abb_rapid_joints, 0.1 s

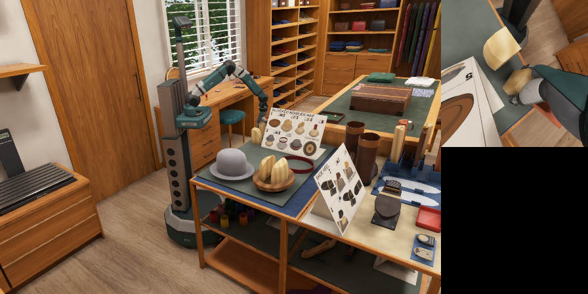R joints -28 48 92 39 -145, 564 230 869, 60 -7 -80, -79 9 -60, 76, tips 13 46 123, 25 137 105, 3 137 115. Torso joints 673. Base. Camera 763 -1877 1698, -24 87 -42, 97 24 -6
MoveAbsJ [-27.8,48.4,92.1,39.3,-145.5], vmax, fine, tool0;
g_MoveTo 76.1;
Set_thumb [13.4,45.5,123.3];
Set_index [25.3,136.5,104.6];
Set_middle [3.1,136.7,115.2];
Set_torso [673.5];
Set_base [0.0,0.0,0.0];

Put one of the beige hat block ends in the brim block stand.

MoveAbsJ [-27.8,47.7,92.2,39.9,-145.5], vmax, fine, tool0;
g_MoveTo 61.4;
Set_thumb [16.4,63.5,115.3];
Set_index [25.4,136.4,104.7];
Set_middle [3.5,125.8,121.4];
